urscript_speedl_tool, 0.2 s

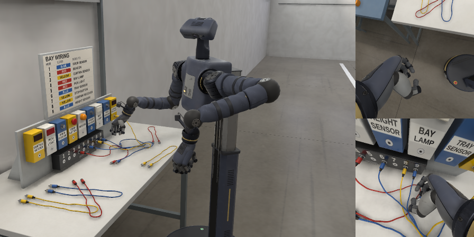R -345 721 2003, 5 90 -43, -84 27 48, 11, tips 17 28 106, 18 66 108, 7 44 74, -10 40 67, -21 39 60. L 54 594 1281, 39 84 37, 75 -53 40, 11, tips 17 -29 107, 18 -65 107, 7 -44 74, -10 -41 66, -21 -39 59. Base. Camera 803, 1 29 96, 100 -2 0

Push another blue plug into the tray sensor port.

speedl(in_tool([-0.098, -0.022, -0.012, 0.02, -0.38, -1.06]), a=5) # right
rq_move(226) # right
set_thumb([0.000, 0.000, 0.000]) # right
set_index([0.000, 0.000, 0.000]) # right
set_middle([0.000, 0.000, 0.000]) # right
set_ring([0.000, 0.000, 0.000]) # right
set_little([0.000, 0.000, 0.000]) # right
speedl(in_tool([0.000, 0.000, 0.000, 0.00, 0.00, 0.00]), a=5) # left
rq_move(227) # left
set_thumb([0.000, 0.000, 0.000]) # left
set_index([0.000, 0.000, 0.000]) # left
set_middle([0.000, 0.000, 0.000]) # left
set_ring([0.000, 0.000, 0.000]) # left
set_little([0.000, 0.000, 0.000]) # left
set_base([0.000, 0.000, 0.00])
